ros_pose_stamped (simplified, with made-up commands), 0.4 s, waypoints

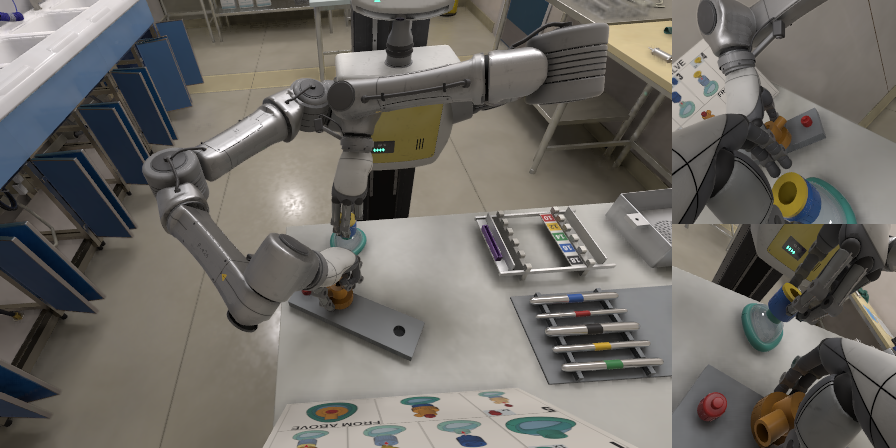R 553 -191 887, 9 11 -99, -77 64 0, 48, tips 13 15 134, 26 80 135, 7 80 135, -11 44 70. L 406 -166 946, 1 0 -100, -97 24 -1, 56, tips 13 -14 134, 26 -87 135, 7 -87 135, -11 -45 66. Camera 924 -185 1490, -68 0 -73, 5 100 -6
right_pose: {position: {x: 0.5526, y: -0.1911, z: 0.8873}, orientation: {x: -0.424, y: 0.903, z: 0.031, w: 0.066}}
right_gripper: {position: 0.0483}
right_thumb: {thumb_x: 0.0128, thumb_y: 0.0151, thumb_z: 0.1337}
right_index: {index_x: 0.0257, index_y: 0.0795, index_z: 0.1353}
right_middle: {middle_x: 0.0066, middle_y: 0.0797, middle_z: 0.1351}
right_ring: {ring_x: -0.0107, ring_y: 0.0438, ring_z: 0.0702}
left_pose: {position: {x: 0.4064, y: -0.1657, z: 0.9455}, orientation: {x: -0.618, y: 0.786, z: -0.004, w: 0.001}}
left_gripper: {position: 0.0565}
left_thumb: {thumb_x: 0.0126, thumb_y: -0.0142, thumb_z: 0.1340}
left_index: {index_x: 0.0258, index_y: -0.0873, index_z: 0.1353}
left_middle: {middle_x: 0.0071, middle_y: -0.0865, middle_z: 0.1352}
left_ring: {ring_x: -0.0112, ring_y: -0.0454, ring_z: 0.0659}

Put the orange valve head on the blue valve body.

right_pose: {position: {x: 0.5521, y: -0.1907, z: 0.8923}, orientation: {x: -0.424, y: 0.903, z: 0.031, w: 0.066}}
right_gripper: {position: 0.0327}
right_thumb: {thumb_x: 0.0136, thumb_y: 0.0337, thumb_z: 0.1315}
right_index: {index_x: 0.0248, index_y: 0.0697, index_z: 0.1334}
right_middle: {middle_x: 0.0067, middle_y: 0.0699, middle_z: 0.1323}
right_ring: {ring_x: -0.0107, ring_y: 0.0438, ring_z: 0.0660}
left_pose: {position: {x: 0.4060, y: -0.1655, z: 0.9604}, orientation: {x: -0.618, y: 0.786, z: -0.008, w: -0.006}}
left_gripper: {position: 0.0562}
left_thumb: {thumb_x: 0.0129, thumb_y: -0.0150, thumb_z: 0.1340}
left_index: {index_x: 0.0258, index_y: -0.0869, index_z: 0.1354}
left_middle: {middle_x: 0.0071, middle_y: -0.0868, middle_z: 0.1350}
left_ring: {ring_x: -0.0112, ring_y: -0.0434, ring_z: 0.0709}
